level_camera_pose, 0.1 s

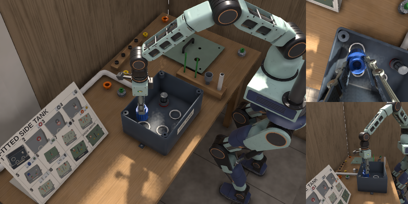R -57 1157 915, 0 100 0, 0 0 100, 37. Base. Camera 1324, -1 78 63, 100 1 0
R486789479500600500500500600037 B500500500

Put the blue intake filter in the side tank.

R486792479500600500500500600027
